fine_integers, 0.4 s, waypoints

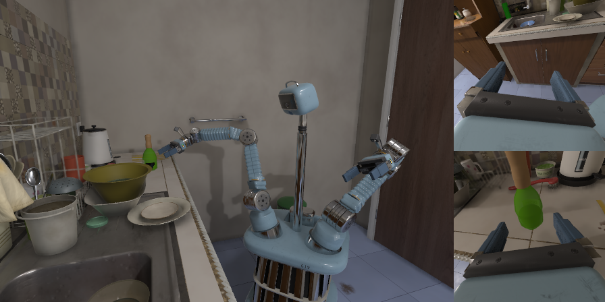R 214 -705 933, 81 -46 -38, -49 -87 0, 94. L 325 262 967, 82 -50 -29, -57 -74 -35, 94. Camera 1231 237 1221, -87 -46 -20, -47 88 -1
21412,-70520,93295,23176,-6071,15545,9400,32510,26229,96674,21916,-10888,18081,9400

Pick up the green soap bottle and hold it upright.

29165,-74870,89490,23177,-6075,15552,9400,32520,26181,96679,21917,-10884,18080,9400
